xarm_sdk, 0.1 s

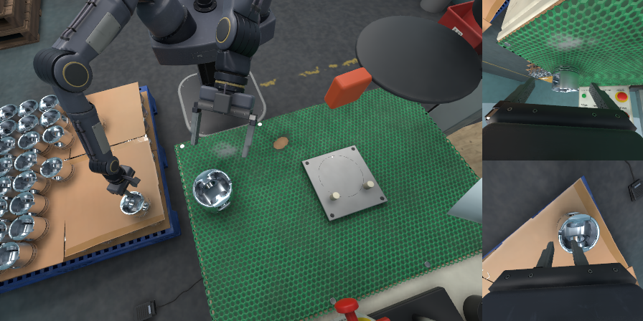R 462 -516 379, 11 -7 -99, 86 -50 13, 34. L 619 -111 844, 64 -42 -64, 54 84 0, 110. Camera 848 -126 1279, -38 10 -92, 30 95 -2
right.set_servo_cartesian([462.2, -516.5, 379.4, 172.3, 0.2, 59.7])
right.set_gripper_position(264)
left.set_servo_cartesian([618.6, -111.5, 844.0, 179.9, 50.0, 147.0])
left.set_gripper_position(850)

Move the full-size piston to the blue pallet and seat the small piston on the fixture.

right.set_servo_cartesian([462.6, -517.0, 428.7, 172.4, 0.1, 59.8])
left.set_servo_cartesian([656.9, -125.2, 832.8, 179.9, 50.2, 147.0])
